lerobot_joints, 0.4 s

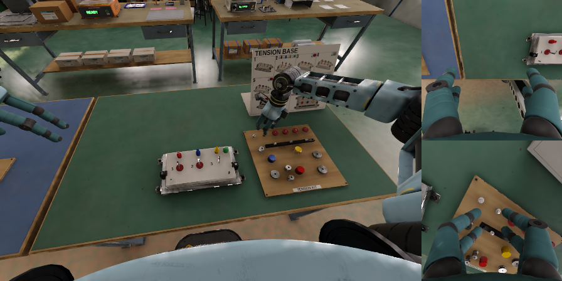R joints 94 54 -108 88 -86 75 -92, 516 -300 72, -1 1 -100, 58 -82 -1, 33, tips 19 -25 131, 19 25 131, -19 25 131, -19 -25 131. L joints 109 80 -80 113 -75 115 -54, 378 361 311, 0 0 -100, 0 -100 0, 112, tips 19 66 131, 19 -66 131, -19 -66 131, -19 66 131. Torso joints 688. Base. Camera 125 -9 569, 57 -8 -82, -13 -99 0
{"right_j1.pos": 93.5, "right_j2.pos": 53.6, "right_j3.pos": -107.9, "right_j4.pos": 87.5, "right_j5.pos": -86.4, "right_j6.pos": 75.0, "right_j7.pos": -92.2, "right_grip.pos": 30, "right_thumb_x.pos": 18.6, "right_thumb_y.pos": -24.9, "right_thumb_z.pos": 131.2, "right_index_x.pos": 18.6, "right_index_y.pos": 24.6, "right_index_z.pos": 131.0, "right_middle_x.pos": -18.6, "right_middle_y.pos": 25.1, "right_middle_z.pos": 131.4, "right_ring_x.pos": -18.6, "right_ring_y.pos": -25.3, "right_ring_z.pos": 131.2, "left_j1.pos": 108.9, "left_j2.pos": 79.9, "left_j3.pos": -79.9, "left_j4.pos": 112.6, "left_j5.pos": -74.8, "left_j6.pos": 114.9, "left_j7.pos": -53.6, "left_grip.pos": 100, "left_thumb_x.pos": 18.6, "left_thumb_y.pos": 66.1, "left_thumb_z.pos": 131.0, "left_index_x.pos": 18.6, "left_index_y.pos": -66.1, "left_index_z.pos": 131.0, "left_middle_x.pos": -18.6, "left_middle_y.pos": -66.1, "left_middle_z.pos": 131.0, "left_ring_x.pos": -18.6, "left_ring_y.pos": 66.1, "left_ring_z.pos": 131.0, "t1.pos": 687.6, "forward.pos": 0.0, "left.pos": 0.0, "turn_left.pos": 0.0}

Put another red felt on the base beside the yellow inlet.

{"right_j1.pos": 90.8, "right_j2.pos": 53.0, "right_j3.pos": -110.7, "right_j4.pos": 75.8, "right_j5.pos": -84.3, "right_j6.pos": 70.7, "right_j7.pos": -97.6, "right_grip.pos": 30, "right_thumb_x.pos": 18.6, "right_thumb_y.pos": -24.6, "right_thumb_z.pos": 131.2, "right_index_x.pos": 18.6, "right_index_y.pos": 25.5, "right_index_z.pos": 130.9, "right_middle_x.pos": -18.6, "right_middle_y.pos": 25.0, "right_middle_z.pos": 131.4, "right_ring_x.pos": -18.6, "right_ring_y.pos": -24.7, "right_ring_z.pos": 130.5, "left_j1.pos": 109.0, "left_j2.pos": 79.8, "left_j3.pos": -79.8, "left_j4.pos": 112.6, "left_j5.pos": -74.8, "left_j6.pos": 115.1, "left_j7.pos": -53.5, "left_grip.pos": 100, "left_thumb_x.pos": 18.6, "left_thumb_y.pos": 66.1, "left_thumb_z.pos": 131.0, "left_index_x.pos": 18.6, "left_index_y.pos": -66.1, "left_index_z.pos": 131.0, "left_middle_x.pos": -18.6, "left_middle_y.pos": -66.1, "left_middle_z.pos": 131.0, "left_ring_x.pos": -18.6, "left_ring_y.pos": 66.2, "left_ring_z.pos": 131.0, "t1.pos": 686.9, "forward.pos": -0.1, "left.pos": -0.2, "turn_left.pos": 0.0}
